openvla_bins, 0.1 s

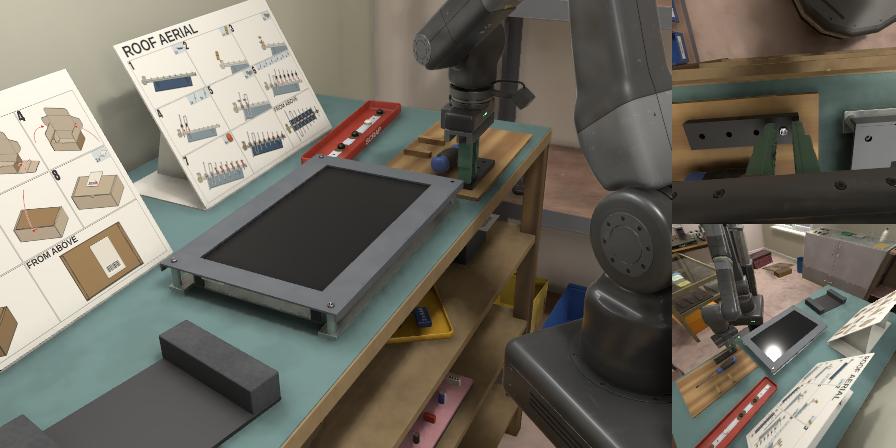R 220 -85 1255, 4 88 46, -48 42 -77, 15. Base. Camera 549, -4 -88 -47

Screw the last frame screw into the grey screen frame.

129 129 128 129 128 127 28 128 128 128
